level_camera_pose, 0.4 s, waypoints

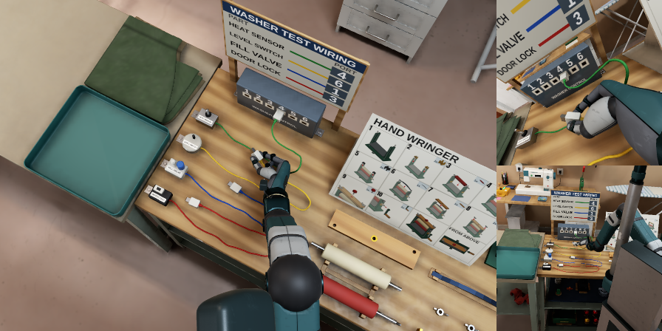R 26 1273 436, -63 40 67, 78 28 56, 5, tips 15 30 124, 18 55 126, 7 44 64. Base. Camera 1337, 0 95 31, 100 0 0
R507818359437540567578528556005t500500500i500500500m500500500 B500500500

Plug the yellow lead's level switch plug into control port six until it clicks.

R516813360447524581570567525000t502517495i502483493m500501499
